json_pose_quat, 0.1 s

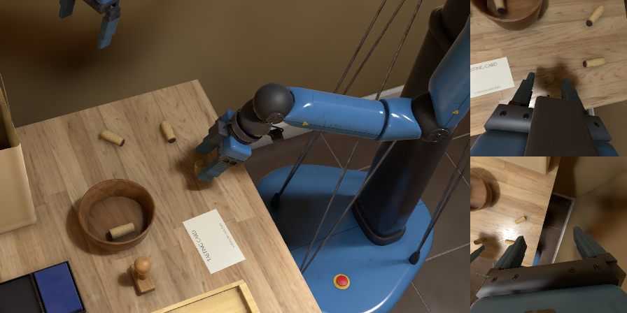R 676 -217 234, 24 3 -97, 44 -89 8, 94. L 522 54 55, 48 -18 -86, -34 -94 0, 56. Camera 955 859 1359, -31 -50 -81, -91 41 10
{"right": {"position": [0.676, -0.217, 0.234], "rotation": [0.014, 0.966, 0.229, 0.121], "gripper": 0.094}, "left": {"position": [0.522, 0.054, 0.055], "rotation": [0.046, 0.950, -0.167, 0.260], "gripper": 0.056}}

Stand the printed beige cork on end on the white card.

{"left": {"position": [0.531, 0.050, 0.039]}}
